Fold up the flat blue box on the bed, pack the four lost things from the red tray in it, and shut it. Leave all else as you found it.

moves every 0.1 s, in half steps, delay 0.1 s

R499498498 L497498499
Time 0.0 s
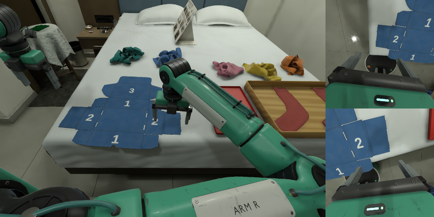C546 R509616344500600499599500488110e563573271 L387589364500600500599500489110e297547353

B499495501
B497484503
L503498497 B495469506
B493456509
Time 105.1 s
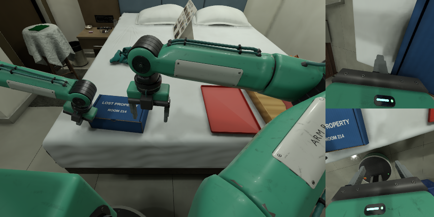C546 R491597331500600500599500488090e579544305 L407634356455589510589546492000e344557345

R499498498
L491490499e500490500
L483466500e490474495
L478440500499500496522e466462485
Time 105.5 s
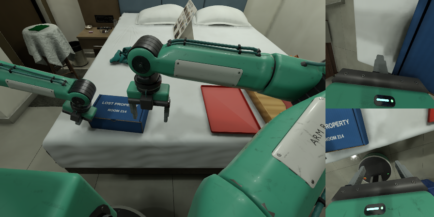C546 R491597331500600500599500488090e579544305 L405631356454588510588546492000e343554345

L477420496495500482500
L477418492494500472536
L479426491494500468500
L479432491491502467528
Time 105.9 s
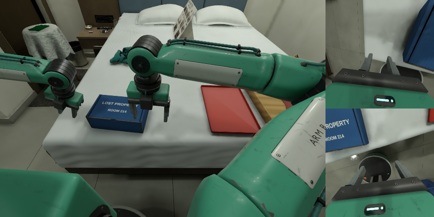C546 R491597331500600500599500488090e579544305 L401614355472596506595529490047e326547336

L481434490491502465500
L486440491492500469517e439490453
L489452494495500476500
L492466495496500484505
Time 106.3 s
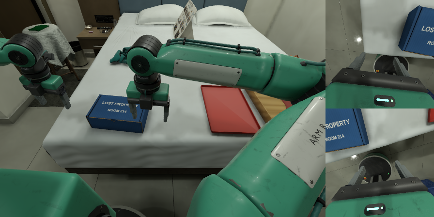C546 R491597331500600500599500488090e579544305 L397601354495600501599505488085e312545326

L494478496496500491500
L497486497498500494500
hold
hold
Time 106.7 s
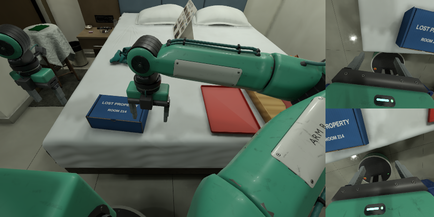C546 R491597331500600500599500488090e579544305 L396598353500600499599500488090e309546323

hold
hold
hold
hold
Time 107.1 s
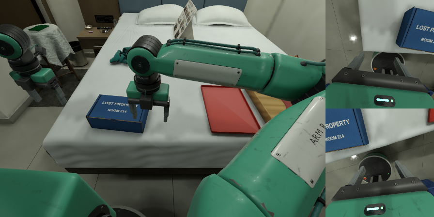C546 R491597331500600500599500488090e579544305 L396598353500600499599500488090e309546323

hold
hold
hold
hold
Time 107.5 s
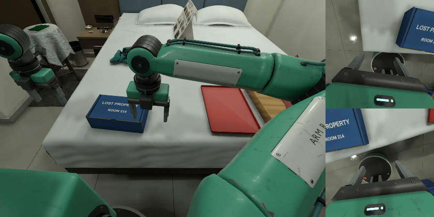C546 R491597331500600500599500488090e579544305 L396598353500600499599500488090e309546323

done
